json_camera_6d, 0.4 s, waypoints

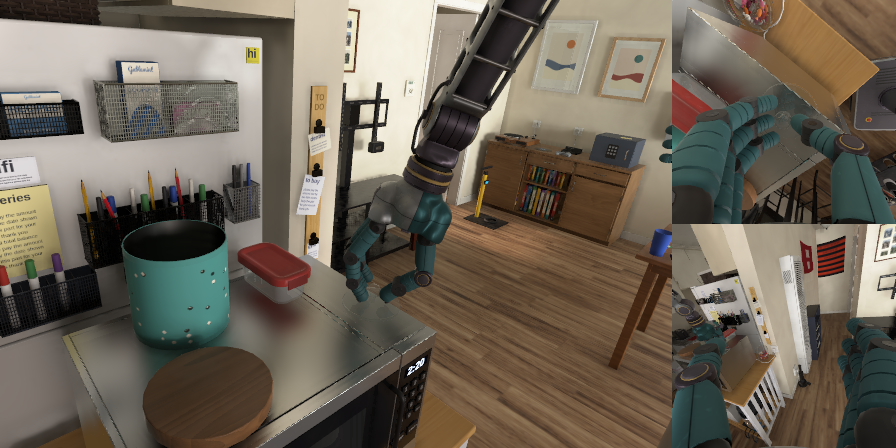R 850 -194 1027, -91 -15 39, 41 -14 90, 202, tips 0 -119 232, 37 116 235, 0 116 235, -37 116 235. L 83 125 869, -32 85 43, 92 38 -6, 28, tips 0 26 231, 37 -22 232, 0 -30 235, -37 -21 233. Camera 825, 7 -92 -39
{"right": {"position": [0.850, -0.194, 1.027], "rotation": [0.084, -0.978, -0.191, 0.412, -0.140, 0.901], "gripper": 0.202, "thumb": [0.000, -0.119, 0.232], "index": [0.037, 0.116, 0.235], "middle": [0.000, 0.116, 0.235], "ring": [-0.037, 0.116, 0.235]}, "left": {"position": [0.083, 0.125, 0.869], "rotation": [0.216, -0.372, 0.903, 0.923, 0.381, -0.063], "gripper": 0.028, "thumb": [0.000, 0.026, 0.231], "index": [0.037, -0.022, 0.232], "middle": [0.000, -0.030, 0.235], "ring": [-0.037, -0.021, 0.233]}}

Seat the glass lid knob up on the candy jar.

{"right": {"position": [0.851, -0.194, 1.026], "rotation": [0.085, -0.978, -0.192, 0.412, -0.141, 0.900], "gripper": 0.202, "thumb": [0.000, -0.119, 0.232], "index": [0.037, 0.116, 0.235], "middle": [0.000, 0.116, 0.235], "ring": [-0.037, 0.116, 0.235]}, "left": {"position": [0.089, 0.096, 0.865], "rotation": [0.224, -0.377, 0.899, 0.922, 0.380, -0.070], "gripper": 0.013, "thumb": [0.000, 0.018, 0.228], "index": [0.037, -0.023, 0.233], "middle": [0.000, -0.019, 0.232], "ring": [-0.037, -0.021, 0.233]}}
